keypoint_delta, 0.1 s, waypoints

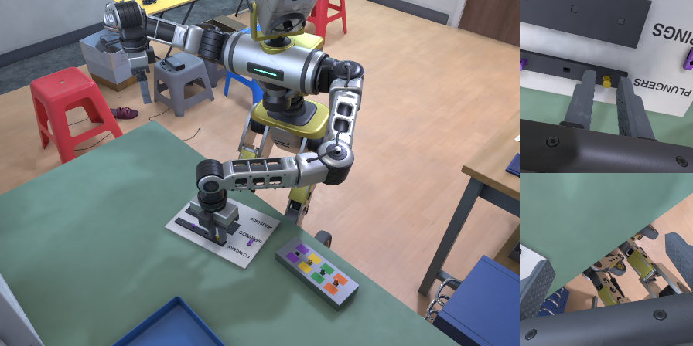R -329 622 1024, 0 100 0, -31 0 95, 110. L -114 845 675, 0 100 0, 86 0 -52, 22. Base. Camera 879, 0 68 73, 100 1 0

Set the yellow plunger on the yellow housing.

R500500500502500499499501498 L500500500481500512519500489 B500500500
